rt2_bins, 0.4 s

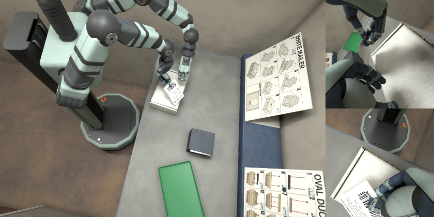R 457 -89 984, 52 -53 -67, -57 37 -74, 0, tips 13 35 104, 17 44 104, 3 42 105, -11 39 102. L 524 1 945, 1 2 -100, 19 98 3, 33, tips 13 -17 105, 17 -62 105, 4 -63 106, -11 -63 102. Base. Camera 371 -523 1744, 6 38 -92, 100 -3 5

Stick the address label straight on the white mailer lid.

0 119 150 121 120 127 199 255 127 128 127 128 128 128 128 128 127 128 128 128 128 126 126 128 128 128 149 128 128 128 128 128 128 128 128 128 128 128 128 128 128 128
